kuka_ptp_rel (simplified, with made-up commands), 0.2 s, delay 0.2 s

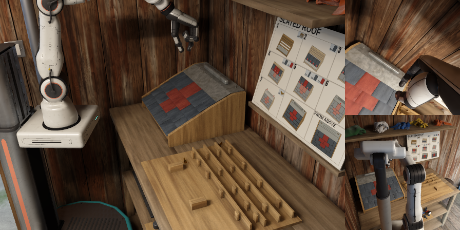R joints -17 2 94 -10 56 -24, 620 202 417, 1 -1 -100, 92 40 0, 4, tips 21 48 176, 22 84 178, 9 62 106, -14 57 94, -30 55 85. Torso joints 575. Base. Camera 723 -1441 928, -9 88 -46, 100 8 -4

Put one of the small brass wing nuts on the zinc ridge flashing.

PTP_REL {A1 0.02, A2 -0.07, A3 0.05, A4 0.02, A5 0.00, A6 -0.02}
GRIP(4.5)
SET_base({forward 13.8, left -34.5, turn_left -0.01})
